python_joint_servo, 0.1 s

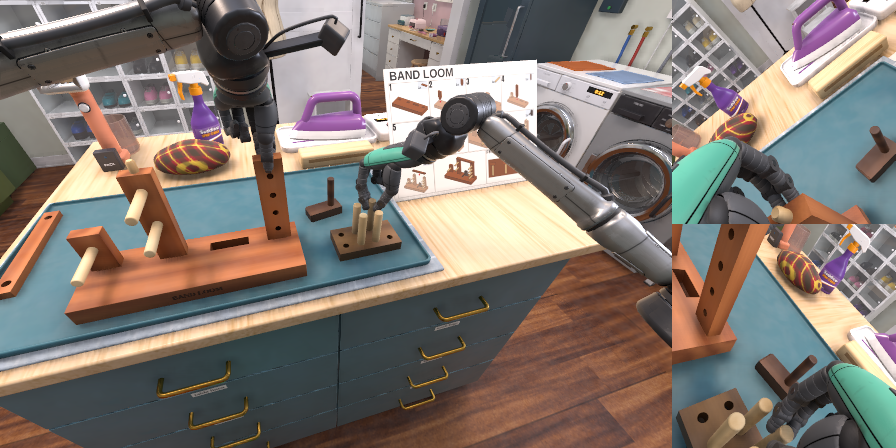R joints 68 38 -48 90 74 -72 -5, 585 -109 89, -3 9 -100, 70 71 4, 5, tips 15 38 124, 24 57 125, 5 59 125, -10 40 62, -21 39 56. L joints 109 31 -84 96 66 -91 74, 567 72 200, 0 -1 -100, -98 -21 0, 19, tips 15 -28 125, 24 -61 125, 7 -61 126, -10 -40 66, -21 -39 60. Torso joints 244. Base. Head -4 33. Camera 144 -6 417, 76 -6 -65, -7 -100 1
right.servo_j([1.189, 0.666, -0.845, 1.564, 1.297, -1.257, -0.083])
right.gripper.move(0.005)
right.move_thumb(0.015, 0.038, 0.124)
right.move_index(0.024, 0.057, 0.125)
right.move_middle(0.005, 0.059, 0.125)
right.move_ring(-0.010, 0.040, 0.062)
right.move_little(-0.021, 0.039, 0.056)
left.servo_j([1.901, 0.549, -1.474, 1.674, 1.145, -1.587, 1.296])
left.gripper.move(0.019)
left.move_thumb(0.015, -0.028, 0.125)
left.move_index(0.024, -0.061, 0.125)
left.move_middle(0.007, -0.061, 0.126)
left.move_ring(-0.010, -0.040, 0.066)
left.move_little(-0.021, -0.039, 0.060)
torso.move(0.244)
base.move(0.000, 0.000, 0.000)
head.move(-0.067, 0.577)

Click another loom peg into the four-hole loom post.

right.servo_j([1.210, 0.670, -0.833, 1.587, 1.303, -1.278, -0.074])
right.gripper.move(0.000)
right.move_thumb(0.017, 0.059, 0.115)
right.move_index(0.021, 0.046, 0.121)
right.move_middle(0.005, 0.048, 0.120)
right.move_ring(-0.010, 0.040, 0.059)
right.move_little(-0.021, 0.039, 0.054)
left.servo_j([1.901, 0.550, -1.475, 1.675, 1.145, -1.587, 1.296])
left.gripper.move(0.003)
left.move_thumb(0.015, -0.034, 0.124)
left.move_index(0.024, -0.058, 0.125)
left.move_middle(0.007, -0.059, 0.125)
